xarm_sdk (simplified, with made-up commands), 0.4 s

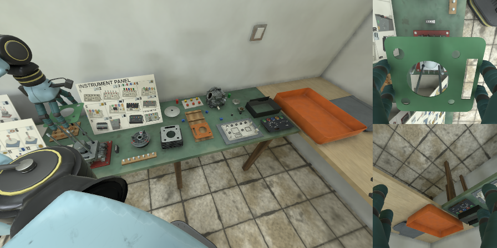R 419 -341 1137, 34 0 -94, 0 100 0, 112, tips 19 -66 131, 19 66 131, -19 66 131, -19 -66 131. L 194 610 1106, 0 1 -100, -70 -72 -1, 105, tips 19 61 132, 19 -61 132, -19 -61 132, -19 61 132. Base. Head 31 49. Camera 118 40 1461, 56 34 -75, 52 -85 0
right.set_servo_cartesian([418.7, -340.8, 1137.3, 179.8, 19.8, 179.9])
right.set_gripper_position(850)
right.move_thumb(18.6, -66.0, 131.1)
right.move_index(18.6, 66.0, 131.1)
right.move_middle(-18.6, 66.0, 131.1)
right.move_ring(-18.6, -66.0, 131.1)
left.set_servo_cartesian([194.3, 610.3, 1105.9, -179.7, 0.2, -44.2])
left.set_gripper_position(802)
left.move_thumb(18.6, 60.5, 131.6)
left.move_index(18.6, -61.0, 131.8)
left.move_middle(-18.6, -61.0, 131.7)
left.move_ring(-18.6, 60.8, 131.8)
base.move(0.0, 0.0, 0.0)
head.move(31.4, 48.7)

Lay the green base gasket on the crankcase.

right.set_servo_cartesian([418.6, -339.8, 1137.6, 179.9, 19.8, 179.9])
right.move_thumb(18.6, -65.8, 131.2)
right.move_index(18.6, 65.7, 131.2)
right.move_middle(-18.6, 65.7, 131.2)
right.move_ring(-18.6, -65.7, 131.2)
left.set_servo_cartesian([194.3, 612.9, 1084.8, -179.7, 0.2, -44.2])
left.set_gripper_position(690)
left.move_thumb(18.6, 52.1, 134.2)
left.move_index(18.6, -47.2, 135.0)
left.move_middle(-18.6, -47.5, 134.8)
left.move_ring(-18.6, 47.9, 134.8)
base.move(0.0, 0.1, 0.0)
